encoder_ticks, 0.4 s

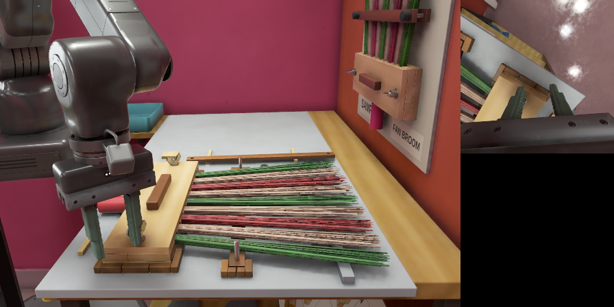R joints 57 56 76 0 48 6, 313 -510 71, 0 0 -100, -89 -46 0, 40. Torso joints 508. Base. Camera 406 -969 349, 13 93 -34, 99 -15 -4
2696,2681,2912,2047,2597,2114,40,508,0,0,2048

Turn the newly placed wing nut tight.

2681,2646,2999,2048,2547,2103,40,508,0,0,2048
